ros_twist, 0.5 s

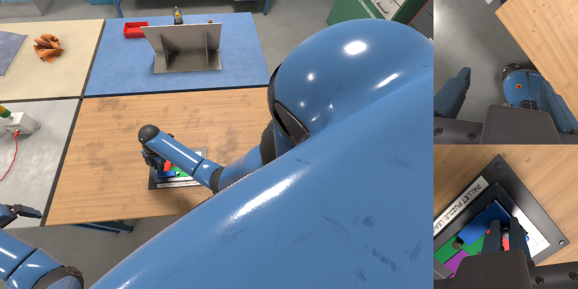R 484 -94 55, -6 16 -99, 94 33 0, 13. L 562 349 200, 0 0 -100, 0 -100 0, 94. Base. Head -45 62. Camera 76 -45 877, 33 -33 -88, -71 -71 0

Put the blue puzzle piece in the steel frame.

right_twist: {linear: {x: -0.002, y: 0.000, z: -0.020}, angular: {x: 0.00, y: 0.00, z: 0.00}}
right_gripper: {position: 0.000}
left_twist: {linear: {x: 0.000, y: 0.000, z: 0.000}, angular: {x: 0.00, y: 0.00, z: 0.00}}
left_gripper: {position: 0.094}
cmd_vel: {linear: {x: 0.000, y: 0.000}, angular: {z: 0.000}}
head: {pan: 0.00, tilt: 0.00}
